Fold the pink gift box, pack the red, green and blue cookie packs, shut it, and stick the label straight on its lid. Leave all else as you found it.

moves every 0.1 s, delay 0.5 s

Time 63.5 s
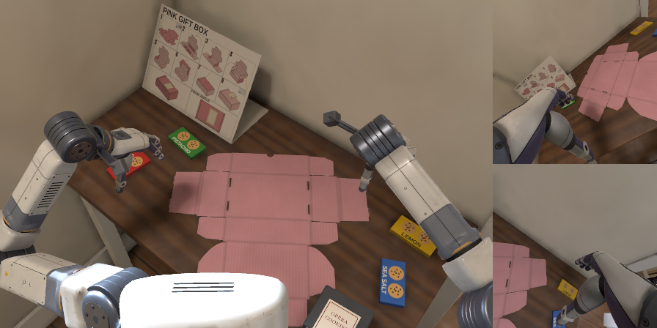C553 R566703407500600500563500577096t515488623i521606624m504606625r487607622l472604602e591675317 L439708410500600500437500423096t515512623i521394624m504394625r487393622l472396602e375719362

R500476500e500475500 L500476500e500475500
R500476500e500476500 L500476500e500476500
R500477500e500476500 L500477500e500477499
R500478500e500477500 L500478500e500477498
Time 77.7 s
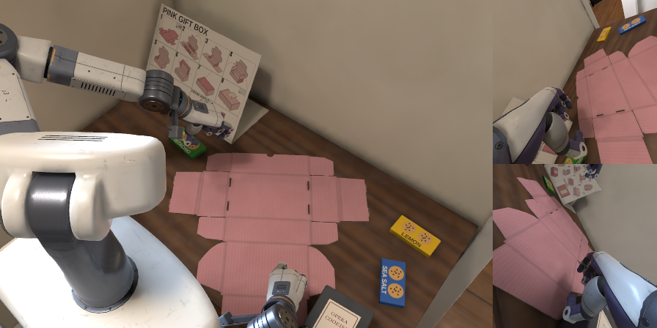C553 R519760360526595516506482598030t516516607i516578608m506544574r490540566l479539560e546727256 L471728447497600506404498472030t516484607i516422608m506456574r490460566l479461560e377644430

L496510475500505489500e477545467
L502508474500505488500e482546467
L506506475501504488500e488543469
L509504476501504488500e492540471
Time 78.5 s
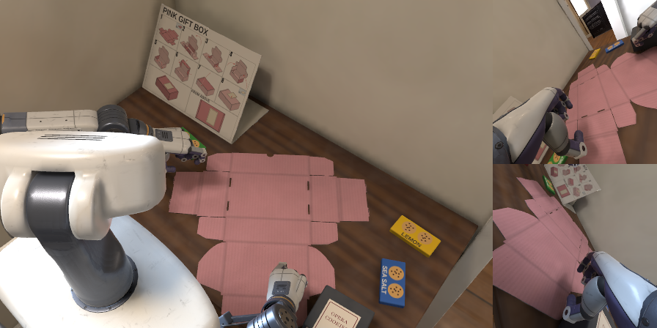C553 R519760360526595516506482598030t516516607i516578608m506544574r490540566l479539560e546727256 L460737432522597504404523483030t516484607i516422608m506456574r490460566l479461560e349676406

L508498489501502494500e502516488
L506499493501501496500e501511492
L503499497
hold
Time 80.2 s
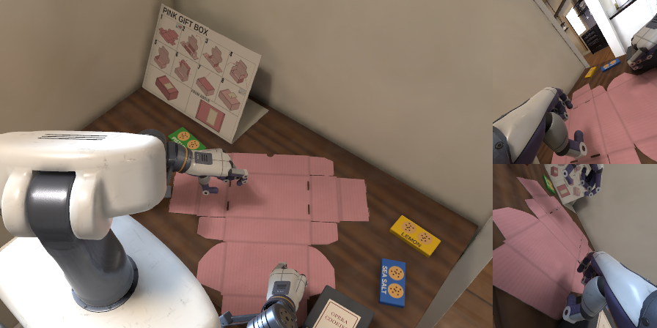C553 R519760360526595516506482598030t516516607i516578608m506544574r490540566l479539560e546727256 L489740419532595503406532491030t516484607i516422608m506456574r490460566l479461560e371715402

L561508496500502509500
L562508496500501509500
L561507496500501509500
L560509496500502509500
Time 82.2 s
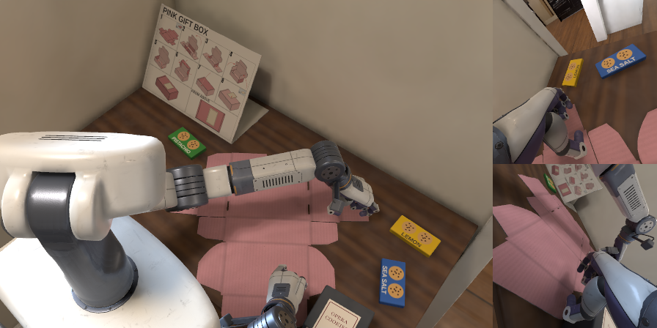C553 R519763360526595516506482598030t516516607i516578608m506544574r490540566l479539560e545727255 L561763414488599500401488499030t516484607i516422608m506456574r490460566l479461560e463714402

R502511500
Rt503499501
Rt504498501 L501502502
hold
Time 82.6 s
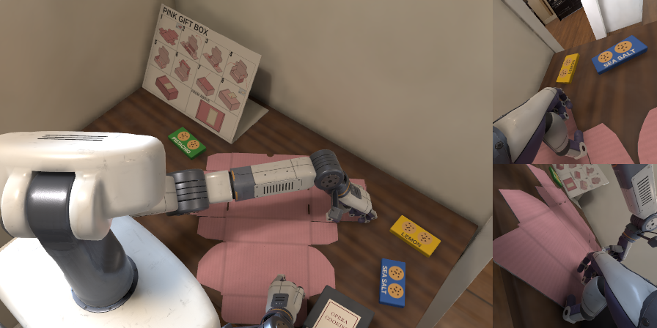C553 R519775360526595516506481598030t515516607i516578608m506544574r490540566l479539560e543728254 L561771414488599500401488499030t516484607i516422608m506456574r490460566l479461560e463715400

Rt505497501
hold
Rt506497501
L502501502
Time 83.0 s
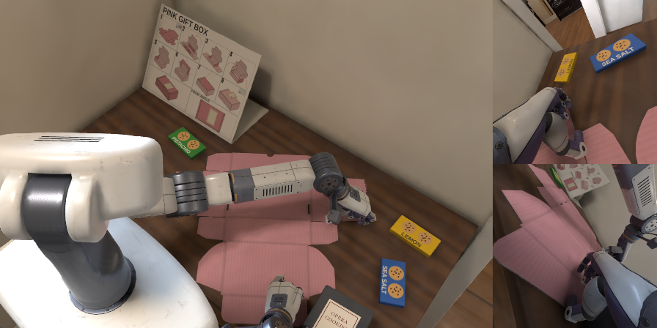C553 R518775359526595516506482598029t513517606i516578608m506544574r490540566l479539560e543728254 L561772413488599500401488499030t516484607i516422608m506456574r490460566l479461560e463716399

Rt506497501
R502511500t506497501
hold
Rt507497501
hold
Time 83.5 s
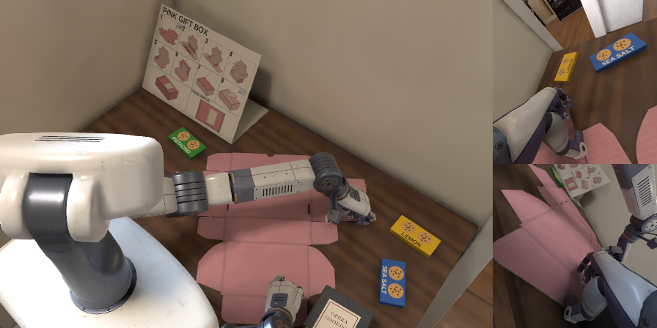C553 R518775360525596515506483598030t514516607i516578608m506544574r490540566l479539560e543728255 L561772414488599500401488499030t516484607i516422608m506456574r490460566l479461560e463716399

L501504501
Rt507497501 L501508500
L501512500e501498502
L501512500e501497504
Rt508497501 L501508504
L501505507
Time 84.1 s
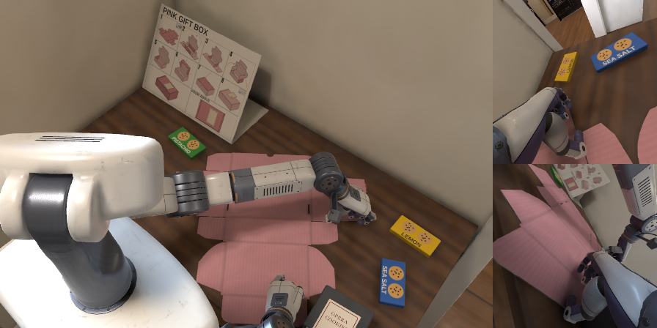C553 R518775360525596515506483598030t515516607i516578608m506544574r490540566l479539560e544728255 L561772414488599500401488499030t516484607i516422608m506456574r490460566l479461560e464715399

R501511499502501500500 L499502510
L496502511499501500500i500499500
L489502513499502500500
Rt508497501 L482501516500503500500
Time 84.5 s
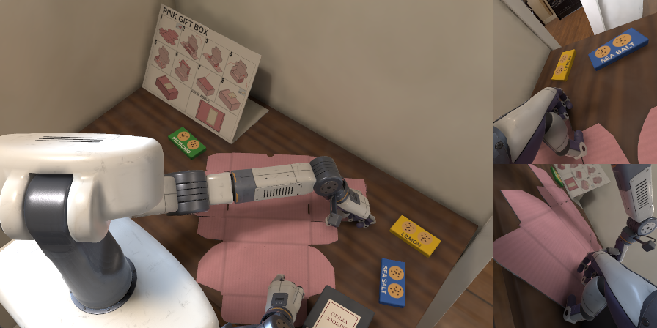C553 R518775360525596515506483598030t515516607i516578608m506544574r490540566l479539560e544728255 L561776414488599500401488499030t516484607i516422608m506456574r490460566l479461560e464715400

L473501521500503501500
L466502526500504501500
Rt506496501 L460502527500505501500
L457502526500506500500
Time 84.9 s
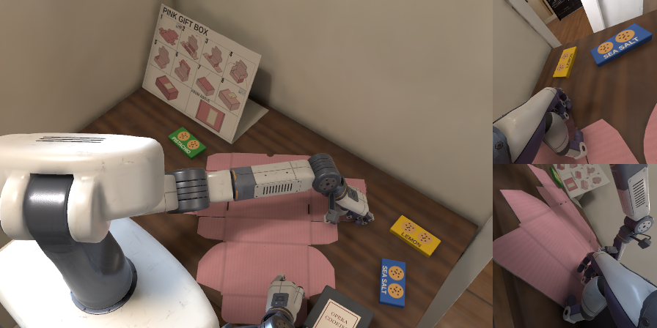C553 R519775360525596516506483598030t515516607i516578608m506544574r490540566l479539560e544728255 L561776416488599500401488499030t516484607i516422607m506456574r490460566l479461560e464714401

L455502523500505500500i499500501
Rt504495501 L455502521499505500500
Rt503494501 L454502518499505501500
Rt502494501 L453502516500506501500i499501500
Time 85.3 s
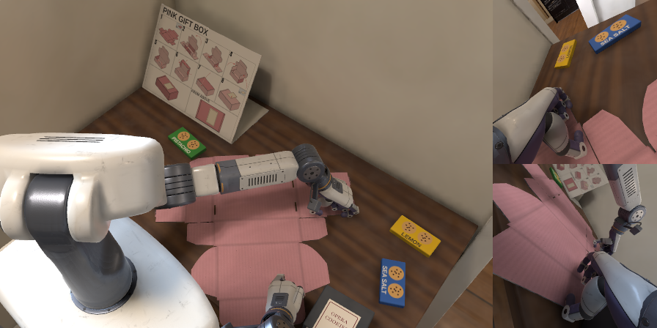C553 R518775360525596516506482598029t518517607i516578608m506544574r490540566l479539560e544728255 L550776424488599501401488505031t516484607i516421607m506456574r490460566l479461560e456717405

L452502513500506501500
Rt501494501 L452502510500505501500i499502500
Rt501494501 L455502508499505501500
Rt501494501 L459502505500504501500
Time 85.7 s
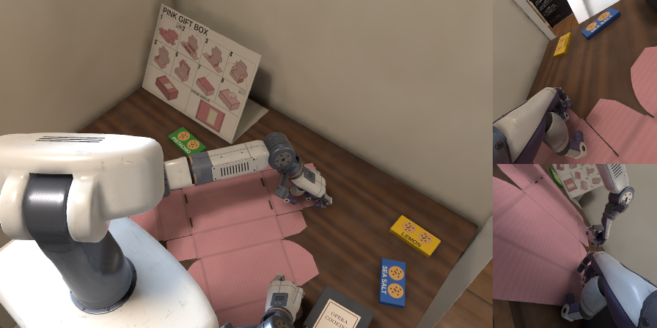C553 R518775360525596516506482598029t519517607i516578608m506544574r490540566l479539560e544728255 L536776431489599502401489511031t516484607i516421608m506456574r490460566l479461560e440720411

Rt501495501 L466502503500504501500
Rt501495501 L473502502500503501500
L482502502i500503500
Rt501495500
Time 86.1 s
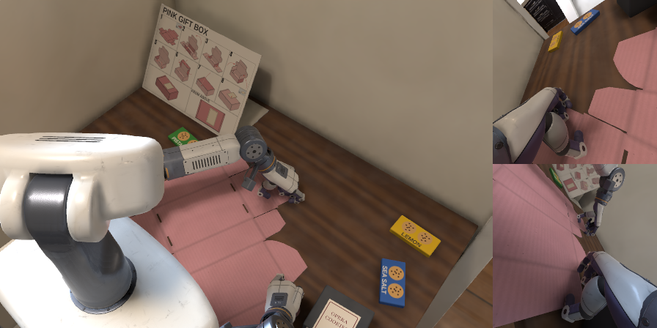C553 R518775360525596516506482598030t518516607i516578608m506544574r490540566l479539560e543728255 L518776435489599503402489519031t516484607i516420608m506456574r490460566l479461560e424721415

Li500504499
hold
R504512498t501495500
hold
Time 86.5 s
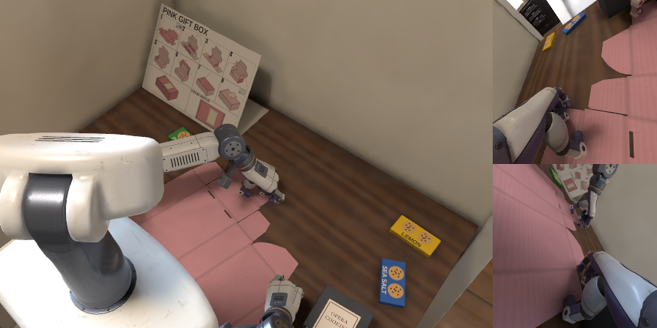C553 R518775360525596516506482598031t516515607i516578608m506544574r490540566l479539560e543728255 L504776436489599503404488524031t516484607i516420608m506456574r490460566l479461560e411720416

hold
R501491500500495501500
R496473504500489503500
R483466519501485505500t501498500 Li499501500
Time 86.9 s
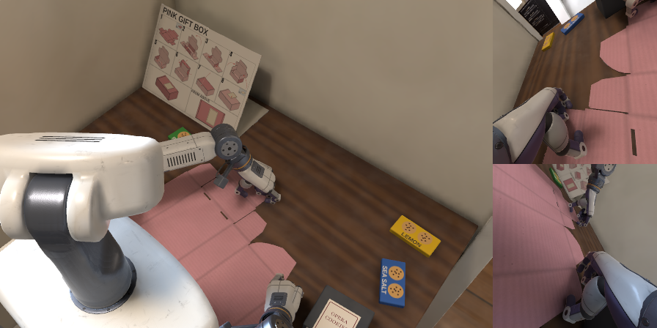C553 R518775360525596516506482598031t516515607i516578608m506544574r490540566l479539560e543729255 L502776436489599503404488525030t516484607i516422607m506456574r490460566l479461560e409720416

R469475530500485505500t500503499 Li499499500
R460489538500485505500t499504499e500511548 L499501500
R458496540500485505500e497510550 Li500498500
R459499541499486505500e495508551
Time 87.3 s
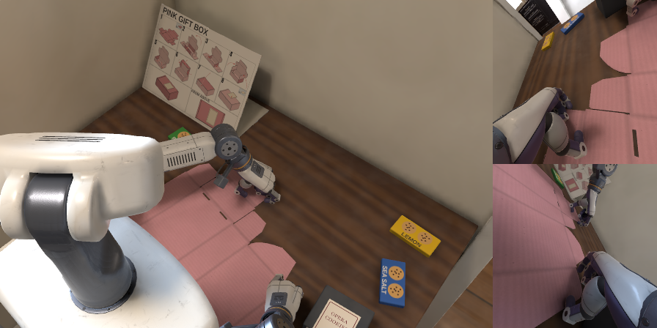C553 R518773360523596515503484599034t517512608i516578608m506544574r490540566l479539560e544728255 L502776436488599503404488524030t516484607i516424607m506456574r490460566l479461560e409720416

R459499541499486506500 Li500498501
R458500541499485506500
R458500540499485505500
R458500540499485505500
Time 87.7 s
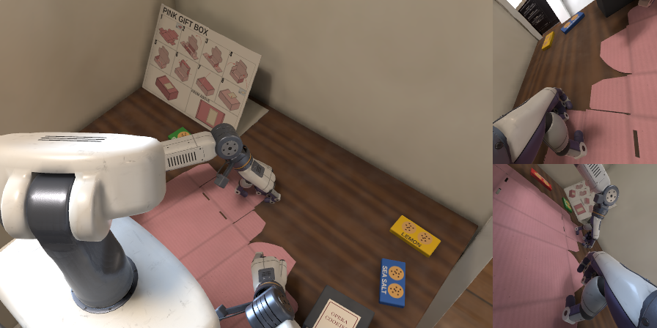C553 R508765369515597519487483598032t517514607i516578608m506544574r490540566l479539560e548729267 L502776436488599503404488524030t516484607i516423607m506456574r490460566l479461560e409720416

R459503539499486506500 Li499498501
R465516533499486506500
R474529524499486505500
R486530513500491504500 Li499497501
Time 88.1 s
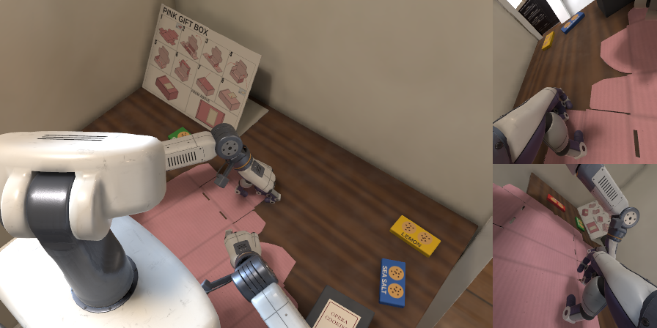C553 R489765387503598519468483593031t516515607i516578608m506544574r490540566l479539560e545731287 L502776436488599503404488524030t516484607i516423607m506456574r490460566l479461560e409720416

R495521505
R500514499
R501510499
R501509500 L498502502
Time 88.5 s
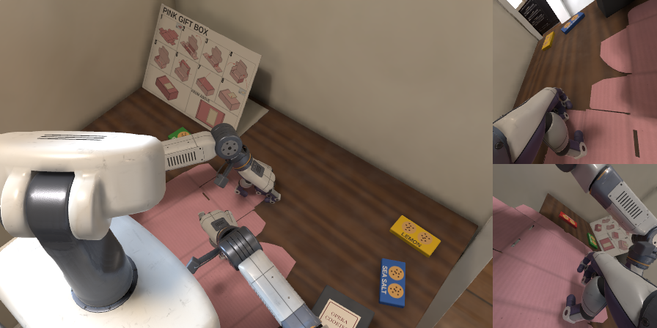C553 R474768400493598516452482586031t516515607i516578608m506544574r490540566l479539560e540730305 L502776436488599503404488524030t516484607i516422607m506456574r490460566l479461560e409720416

L496502504
L491502508500499500500
L487502512500498500500
L481502516i500501501
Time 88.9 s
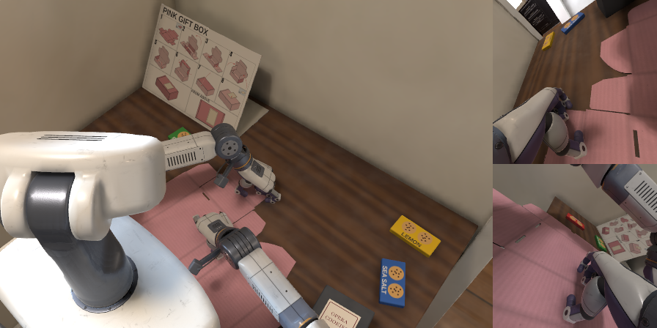C553 R471775403489598516447481583031t516515607i516578608m506544574r490540566l479539560e538730309 L502776436488599503404488524031t516484607i516422607m506456574r490460566l479461560e409720416

L476502518500497501500
R502508499500500500500t501497501 L472503518500496501500i500504501
Rt501495501 L471503516500496501500i500505500
Rt501494501 L470503514500497501500i500506500
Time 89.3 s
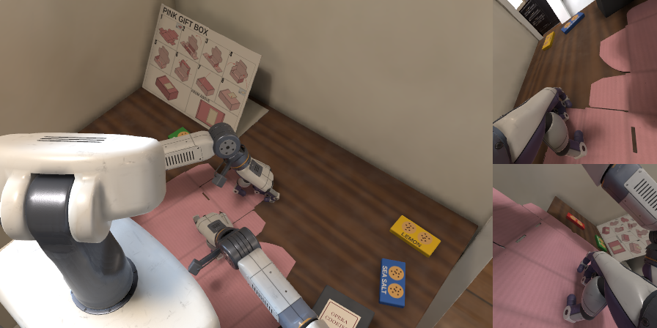C553 R471775402490598516447481583030t515516607i516578608m506544574r490540566l479539560e538730309 L501776437489599503404488524032t516484607i515419608m506456574r490460566l479461560e408720416

Rt501493501 L470503513500497501500
Rt500493501 L470503511500497501500i500505500
Rt500493501 L469502510500497501500
L468502508500497501500i500504500
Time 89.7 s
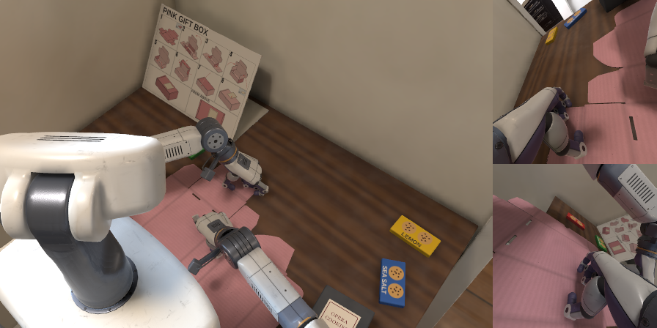C553 R471775403490598516447481583027t516519606i516578608m506544574r490540566l479539560e538730309 L494776442489599503403489521033t516484607i515417608m506456574r490460566l479461560e402718416

Rt500494500 L468502506500497501500
Rt500494500 L468502504500496501500
Rt500494500 L468502503
L468502501500497501500i500503499
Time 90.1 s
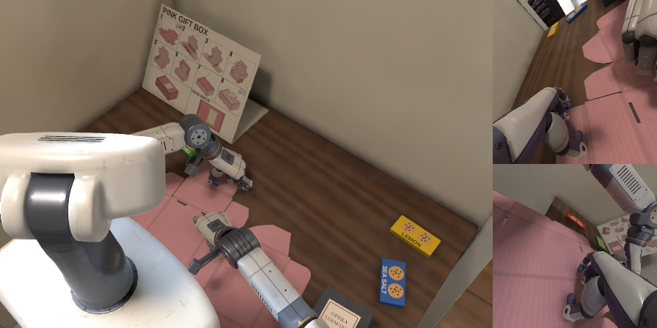C553 R471775403490598516447481583029t516517607i516578608m506544574r490540566l479539560e538730310 L482776446489599502402488517031t516484607i516421608m506456574r490460566l479461560e393715416

L469502500500497500500
L471502499500497500500
L475502498500497500500
Rt500495499 L480502498
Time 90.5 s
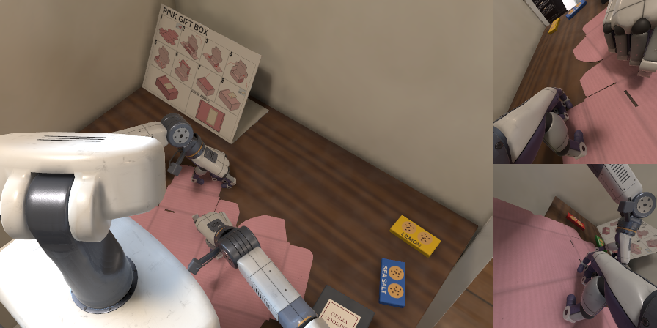C553 R471775403490598516447481583030t516516607i516578608m506544574r490540566l479539560e538730310 L471776448488599502402488513031t516484607i516422608m506456574r490460566l479461560e384712415

L485502498499498501500
L491502499
Rt501495499
hold
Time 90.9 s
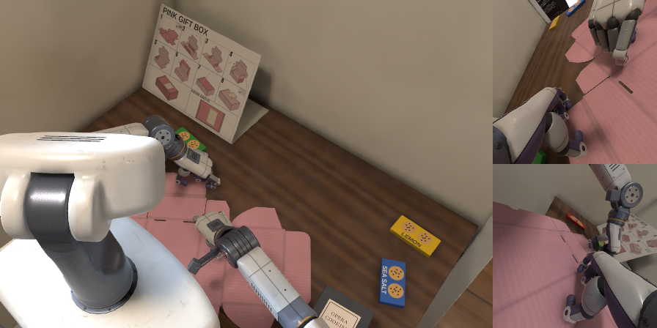C553 R471775403490598516447481583031t516515608i516578608m506544574r490540566l479539560e538730310 L460776447489599502401489509031t516484607i516422607m506456574r490460566l479461560e374707413

L498502501
hold
R503500495500499500500 L499499501
R505484489500496500500 L500493501i500503501
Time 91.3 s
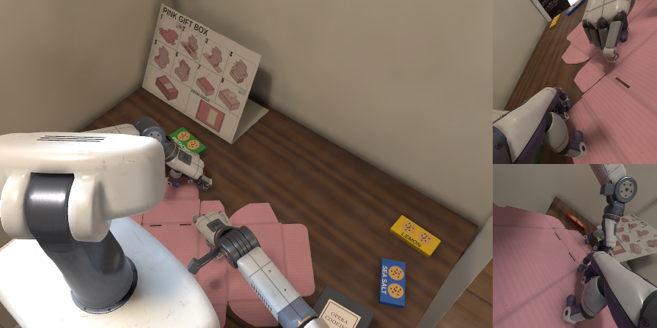C553 R471775403490598516447481583031t515515607i516578608m506544574r490540566l479539560e538729310 L455776446488599501401488507031t516484607i516421607m506456574r490460566l479461560e369704412

R509476478500494501500e526489489 L499484502500499497500
R514481465501494501500t500501499e531489477 L497473503500498491500i500499500
R517494454500494500500t500503499 L489475503500497487500i500498500e475480492
R517500449500494500500t500503499 L480487504499496485500
R517501450499494500500 L479505505499495484500
R518502451499494500500 L485519506499495484500
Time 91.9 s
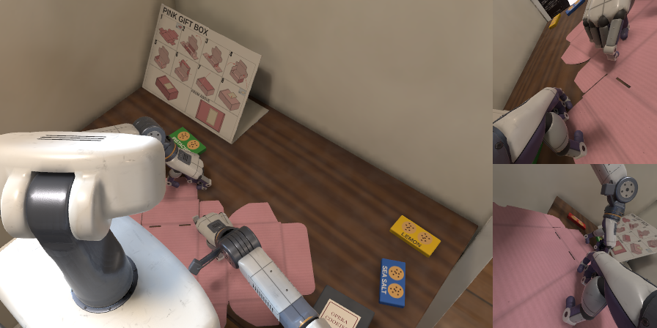C553 R472773401490598515445482582034t516512608i516578608m506544574r490540566l479539560e540729309 L455776446488599500401488507030t516484607i516424607m506456574r490460566l479461560e369703412

R518502451499494500500 L493523503500496487500
R518502450499493500500 L497520501
R518503451499493500500 L499514500
R518507453499494500500 L500511500
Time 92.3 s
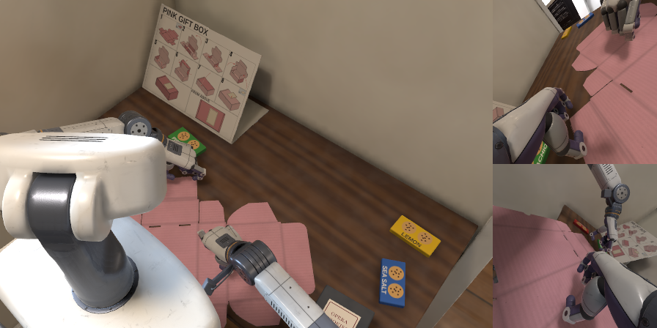C553 R477769389489598515440481578032t516514607i516578608m506544574r490540566l479539560e551725298 L453768447499600501400499505030t516484607i516423608m506456574r490460566l479461560e361697409

R514507464499495500500 L500511499
R507505481
R502502496
hold
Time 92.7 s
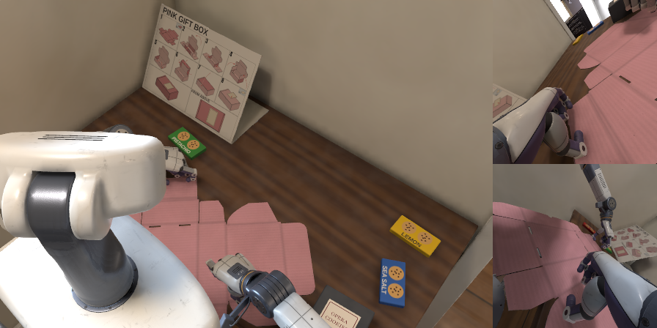C553 R484769367488598513433482572031t516515607i516578608m506544574r490540566l479539560e560719282 L449774448519598500402519499030t516484607i516422608m506456574r490460566l479461560e358702402

hold
Lt499502501
hold
R501500503
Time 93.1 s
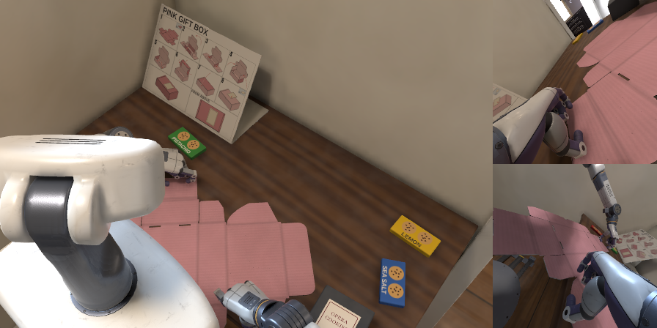C553 R489771353487598512428482568031t516515607i516578608m506544574r490540566l479539560e566712271 L449775448518598501402518499030t516484607i516422608m506456574r490460566l479461560e359703402

R501501504
hold
hold
hold
R501506502 Lt499502501
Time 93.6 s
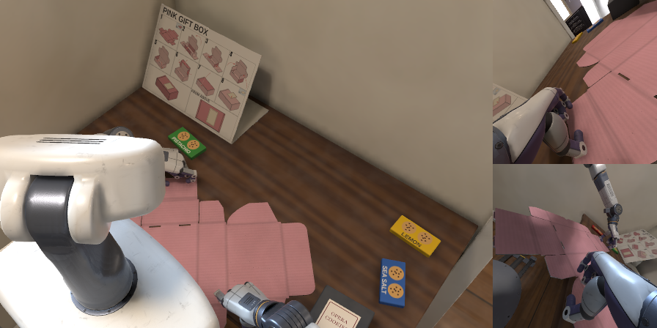C553 R489771352487598512428482567031t516515607i516578608m506544574r490540566l479539560e566712271 L449775448518598501402518499030t516484607i516422608m506456574r490460566l479461560e359703402

R502512503
R502514502
R501510503
R502505505
R504502508
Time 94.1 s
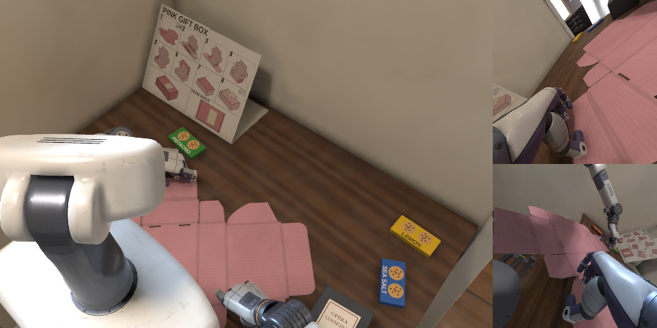C553 R490771353487598512428482568031t516515607i516578608m506544574r490540566l479539560e566712271 L449775448517598501402517499030t516484607i516422608m506456574r490460566l479461560e359702402

R508501511500501500500
R512501512500502500500 Lt498502501
R519502515500504500500
R526502519500506500500
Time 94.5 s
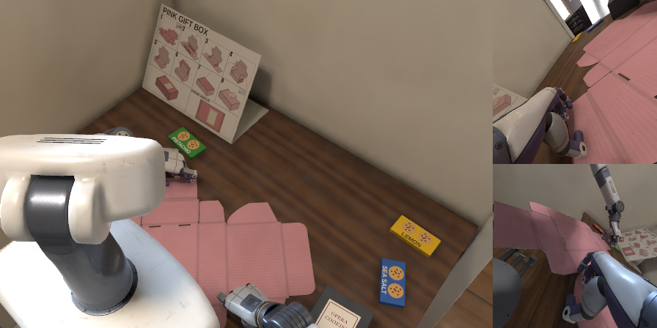C553 R490775353487598512428482567031t516515607i516578608m506544574r490540566l479539560e565713272 L449775448517598501402517499030t516484607i516422608m506456574r490460566l479461560e359702402

R534502525500508500500t499500500 L500510500
R539501530500510500500t498500500
R541501533500511500500 Lt501504501
R539501534500511500500
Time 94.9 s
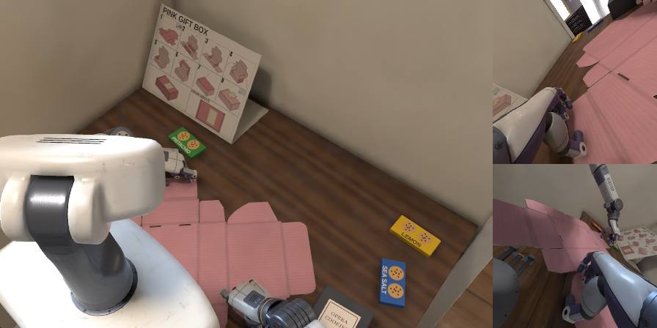C553 R493775356487598512429482568031t517515607i516578608m506544574r490540566l479539560e566712273 L449775448518598502402518499030t516484607i516422608m506456574r490460566l479461560e359703402

R538501536500510500500e504494517 Lt503504501
R537501537500510500500e503495520 Lt504505500
R536501539500510500500e501497521
R534501539500511500500e499500522 Lt505505500
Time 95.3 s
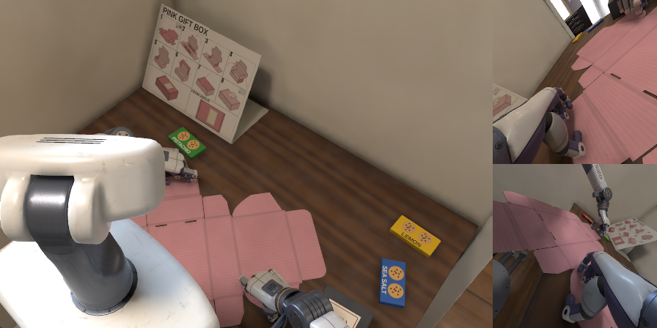C553 R504776364488598513436482575030t517516607i516578608m506544574r490540566l479539560e568710275 L449775449518598502402518499029t514483607i516422608m506456574r490460566l479461560e359703402

R533501541500511499500
R531501542500511499500
R529501543500510500500 Lt504504500
R527501543500510500500
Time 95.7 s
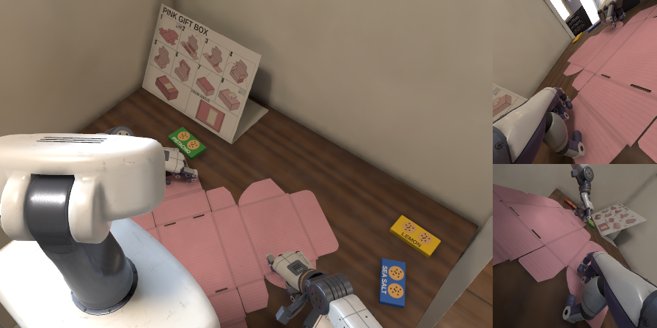C553 R519776377490598515447482583030t516516607i516578608m506544574r490540566l479539560e570707281 L449775449518598502402518499029t513483607i516422608m506456574r490460566l479461560e359703402

R526501544500511500500
R524501545500511499500
R523501547500511499500
R520501547500510499500
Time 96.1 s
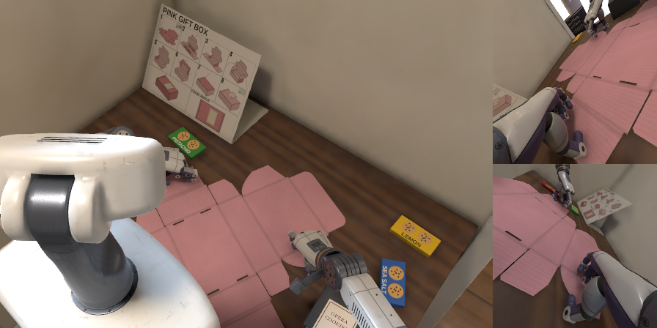C553 R530776390492598516458482589031t516515607i516578608m506544574r490540566l479539560e569708290 L449775449518598502402518499030t515485607i516422608m506456574r490460566l479461560e359703402

R519501548500510500500
R517501547501510500500
R514500543501510500500 Lt502503500
R511501537500509499500
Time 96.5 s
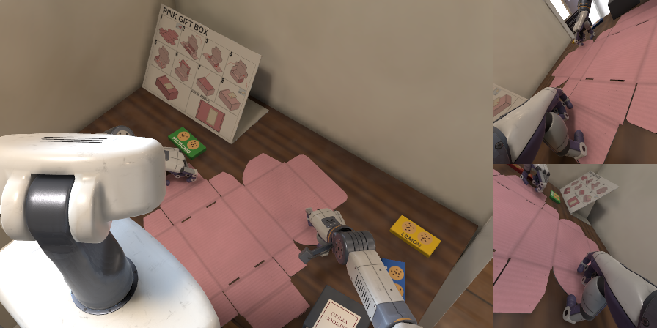C553 R541776409494598516473483595031t515515607i516578608m506544574r490540566l479539560e565709302 L449775449518598502402518499031t516485607i516422608m506456574r490460566l479461560e359703402

R507501530500507499500t500501500
R505501524500505499500 Lt502503500
R503501515
hold
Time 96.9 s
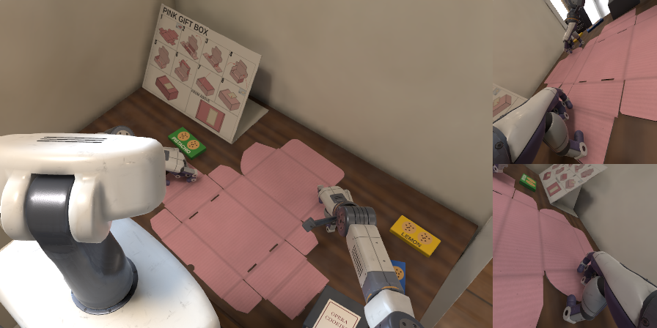C553 R549776426496599517485483597031t515515607i516578608m506544574r490540566l479539560e558708317 L449775449518598502402518499031t516485607i516422608m506456574r490460566l479461560e359703402

Rt501500499
R500501501
Lt502503500
hold
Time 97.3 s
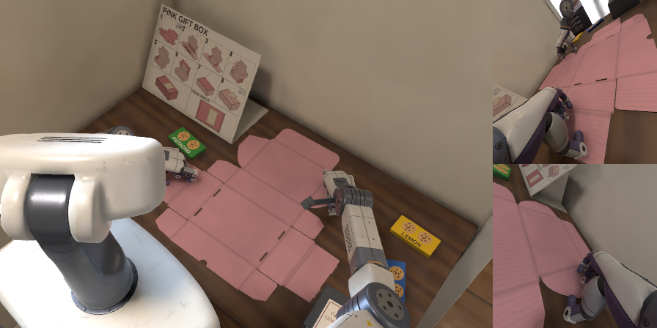C553 R552776438499598517494483598030t515516607i516578608m506544574r490540566l479539560e551707329 L449775449518598502402518499031t516485607i516422608m506456574r490460566l479461560e359703402

hold
R499502501
Lt501503500
Rt501500500
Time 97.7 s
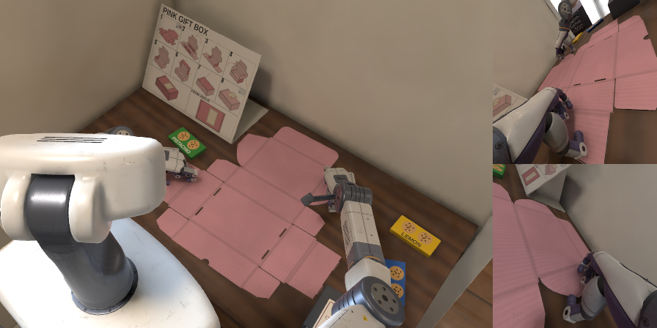C553 R552776439499598518495482598030t516516607i516578608m506544574r490540566l479539560e549706330 L449775449518598502402518499031t516485607i516422608m506456574r490460566l479461560e359703402

Lt501502500
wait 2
R500497499e507496497 L502490496499503500500
R500491497 L507472493499505501500
R499477495500495500500 L520463486500506502500t501501500
R496466491500490500500t499500500 L532471476500507503500t500499500
R492466480500487500500 L541484468500507504500t499499500
R488478468500487501500 L544492467500507504500
R486492459500487501500 L545497467501506504500
